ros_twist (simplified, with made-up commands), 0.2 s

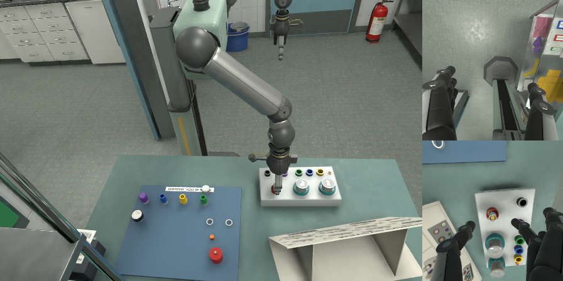R 356 -549 119, -2 3 -100, -7 100 3, 68, tips 0 -43 150, 23 91 137, 0 43 151, -23 90 138. L 380 155 236, 0 0 -100, 0 -100 0, 126, tips 0 76 145, 23 -74 147, 0 -74 147, -23 -74 147. Base. Camera 312 -1157 945, -19 68 -71, 98 14 -12

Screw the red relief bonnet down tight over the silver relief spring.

right_twist: {linear: {x: 0.000, y: 0.000, z: 0.000}, angular: {x: 0.00, y: 0.00, z: 0.00}}
right_gripper: {position: 0.126}
right_thumb: {thumb_x: 0.000, thumb_y: -0.051, thumb_z: -0.015}
right_index: {index_x: 0.000, index_y: -0.024, index_z: 0.010}
right_middle: {middle_x: 0.000, middle_y: 0.070, middle_z: -0.015}
right_ring: {ring_x: 0.000, ring_y: -0.025, ring_z: 0.010}
left_twist: {linear: {x: 0.000, y: 0.000, z: 0.000}, angular: {x: 0.00, y: 0.00, z: 0.00}}
left_gripper: {position: 0.126}
left_thumb: {thumb_x: 0.000, thumb_y: 0.000, thumb_z: 0.000}
left_index: {index_x: 0.000, index_y: 0.000, index_z: 0.000}
left_middle: {middle_x: 0.000, middle_y: 0.000, middle_z: 0.000}
left_ring: {ring_x: 0.000, ring_y: 0.000, ring_z: 0.000}
cmd_vel: {linear: {x: 0.000, y: 0.000}, angular: {z: 0.00}}
